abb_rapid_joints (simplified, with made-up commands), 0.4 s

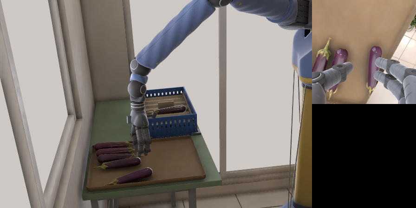R joints 114 26 132 83 43 18 116, 676 -836 966, 17 2 -99, 73 67 13, 44, tips 0 -34 177, 15 33 178, -15 33 178. Torso joints 820. Base. Camera 2005 -267 1765, -87 -31 -38, -31 95 -7
MoveAbsJ [113.7,26.4,132.3,83.4,43.1,17.5,115.7], v10, fine, tool0;
g_MoveTo 44.0;
Set_thumb [0.0,-33.9,176.8];
Set_index [15.2,32.5,177.7];
Set_middle [-15.2,32.6,178.1];
Set_torso [819.6];
Set_base [0.0,0.0,0.0];

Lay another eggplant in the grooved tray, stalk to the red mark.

MoveAbsJ [105.6,28.9,131.6,67.6,57.5,22.7,128.6], v200, fine, tool0;
g_MoveTo 44.1;
Set_thumb [0.0,-34.4,176.7];
Set_index [15.2,32.6,177.6];
Set_middle [-15.2,32.0,178.0];
